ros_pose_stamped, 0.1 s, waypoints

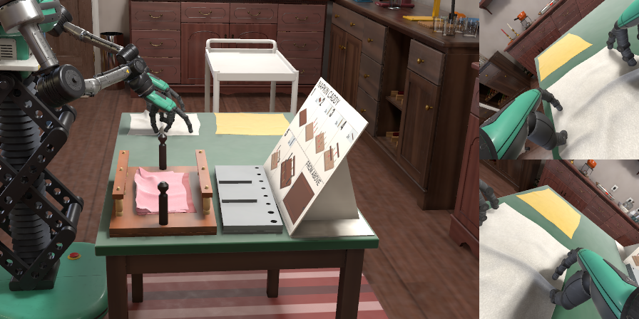R 400 36 775, -3 4 -100, 100 -2 -3, 55, tips 12 22 124, 21 52 125, 4 132 119, -10 38 59, -21 37 55. L 383 238 779, 1 -5 -100, -100 2 -1, 67, tips 10 -22 124, 21 -77 126, 4 -131 118, -10 -38 58, -21 -37 55. Base. Camera 382 -1964 1406, 12 93 -34, 99 -12 3
right_pose: {position: {x: 0.3996, y: 0.0362, z: 0.7752}, orientation: {x: -0.714, y: -0.699, z: -0.006, w: 0.025}}
right_gripper: {position: 0.0554}
right_thumb: {thumb_x: 0.0121, thumb_y: 0.0217, thumb_z: 0.1241}
right_index: {index_x: 0.0210, index_y: 0.0523, index_z: 0.1246}
right_middle: {middle_x: 0.0038, middle_y: 0.1318, middle_z: 0.1186}
right_ring: {ring_x: -0.0098, ring_y: 0.0378, ring_z: 0.0588}
right_little: {little_x: -0.0212, little_y: 0.0374, little_z: 0.0547}
left_pose: {position: {x: 0.3825, y: 0.2378, z: 0.7785}, orientation: {x: 0.698, y: -0.716, z: 0.020, w: 0.014}}
left_gripper: {position: 0.0668}
left_thumb: {thumb_x: 0.0098, thumb_y: -0.0221, thumb_z: 0.1239}
left_index: {index_x: 0.0207, index_y: -0.0765, index_z: 0.1256}
left_middle: {middle_x: 0.0042, middle_y: -0.1313, middle_z: 0.1182}
left_ring: {ring_x: -0.0102, ring_y: -0.0381, ring_z: 0.0582}
left_little: {little_x: -0.0213, little_y: -0.0373, little_z: 0.0547}
base: {forward: 0.0000, left: 0.0000, turn_left: 0.000}

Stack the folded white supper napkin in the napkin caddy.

right_pose: {position: {x: 0.3996, y: 0.0364, z: 0.7749}, orientation: {x: -0.714, y: -0.700, z: -0.003, w: 0.026}}
right_gripper: {position: 0.0564}
right_thumb: {thumb_x: 0.0123, thumb_y: 0.0218, thumb_z: 0.1241}
right_index: {index_x: 0.0210, index_y: 0.0521, index_z: 0.1245}
right_middle: {middle_x: 0.0038, middle_y: 0.1318, middle_z: 0.1185}
right_ring: {ring_x: -0.0099, ring_y: 0.0379, ring_z: 0.0589}
right_little: {little_x: -0.0206, little_y: 0.0372, little_z: 0.0551}
left_pose: {position: {x: 0.3820, y: 0.2379, z: 0.7732}, orientation: {x: 0.699, y: -0.715, z: 0.012, w: 0.019}}
left_gripper: {position: 0.0662}
left_thumb: {thumb_x: 0.0101, thumb_y: -0.0214, thumb_z: 0.1239}
left_index: {index_x: 0.0206, index_y: -0.0767, index_z: 0.1257}
left_middle: {middle_x: 0.0043, middle_y: -0.1313, middle_z: 0.1181}
left_ring: {ring_x: -0.0103, ring_y: -0.0377, ring_z: 0.0588}
left_little: {little_x: -0.0204, little_y: -0.0371, little_z: 0.0550}
base: {forward: 0.0000, left: 0.0006, turn_left: 0.000}
